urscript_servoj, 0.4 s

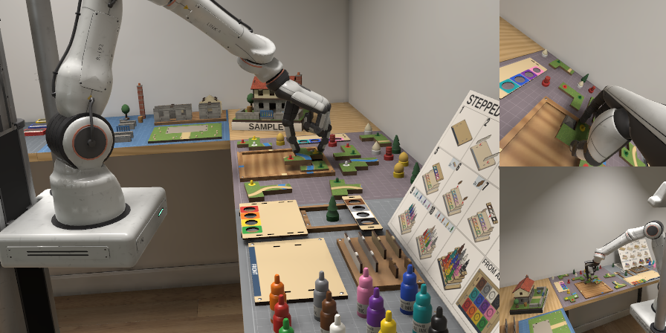R joints -41 13 113 -51 32 59, 544 361 53, 0 2 -100, 99 15 0, 29, tips 22 32 177, 21 99 178, 9 64 90, -15 60 80, -31 59 73. Torso joints 398. Base. Camera 548 -1100 464, -11 95 -30, 99 10 -5
servoj([-0.7229, 0.2316, 1.9693, -0.8857, 0.5580, 1.0271])
rq_move(202)
set_thumb([0.022, 0.032, 0.177])
set_index([0.021, 0.099, 0.178])
set_middle([0.009, 0.064, 0.090])
set_ring([-0.015, 0.060, 0.080])
set_little([-0.031, 0.059, 0.073])
set_torso([0.398])
set_base([0.000, 0.000, 0.0000])

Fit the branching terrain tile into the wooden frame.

servoj([-0.7297, 0.2490, 1.9692, -0.9196, 0.5601, 1.0479])
rq_move(230)
set_thumb([0.021, 0.040, 0.176])
set_index([0.022, 0.091, 0.177])
set_ring([-0.015, 0.061, 0.080])
